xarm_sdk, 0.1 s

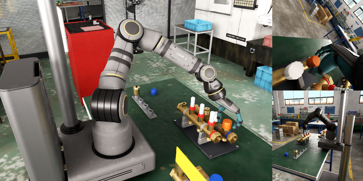R 500 -60 99, -1 1 -100, 54 -84 -2, 45, tips 13 10 104, 20 68 105, 6 67 105. Base. Camera -75 -594 620, 32 83 -46, 93 -37 -4
arm.set_servo_cartesian([499.5, -60.3, 99.3, -178.9, 0.2, 32.4])
arm.set_gripper_position(474)
arm.move_thumb(12.6, 10.2, 104.4)
arm.move_index(19.8, 68.1, 105.4)
arm.move_middle(5.7, 67.4, 105.5)
base.move(0.0, 0.0, 0.0)

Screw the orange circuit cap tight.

arm.set_servo_cartesian([500.0, -59.1, 100.1, -179.4, 0.3, 61.4])
arm.set_gripper_position(468)
arm.move_thumb(12.7, 10.9, 104.5)
arm.move_index(20.0, 68.4, 105.1)
base.move(-0.1, -0.1, 0.0)
